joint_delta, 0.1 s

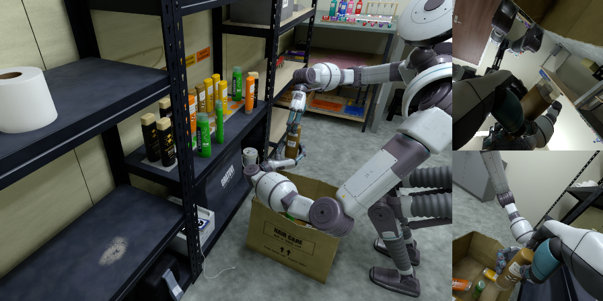R joints 97 46 -61 120 92 -60 -29, 617 -4 665, -1 19 -98, -1 98 19, 33, tips 21 32 153, 29 85 154, 5 84 153. L joints 71 31 -51 79 150 -97 156, 615 2 567, 3 -91 41, 100 3 0, 61, tips 21 -16 153, 30 -97 155, 6 -98 154. Torso joints 165. Base. Camera 350 1212 1339, 38 -74 -55, -89 -46 0

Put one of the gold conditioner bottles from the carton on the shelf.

R500500501500501500499485t503529491i500480494m500492497 L500500500500500500501506t500504500i500495500m500495500 B500500500
